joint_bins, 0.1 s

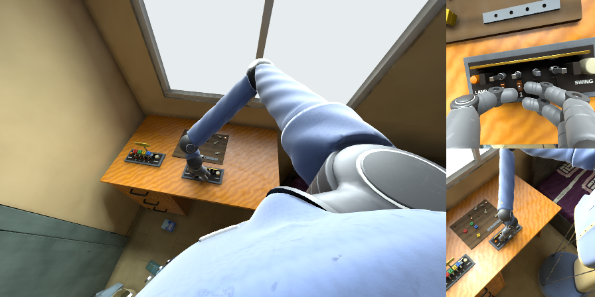R joints 81 29 -124 115 -58 -33 -46, 582 -126 787, 18 -4 -98, -77 -63 -12, 9, tips 0 -17 159, 15 15 160, -15 14 160. Torso joints 860. Base. Head -30 53. Camera 122 -42 1667, 52 -30 -80, -50 -87 0

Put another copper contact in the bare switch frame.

128 128 128 128 128 128 128 15 128 128 128 128 128 128 128 128 128 128 128 128 128 128 128
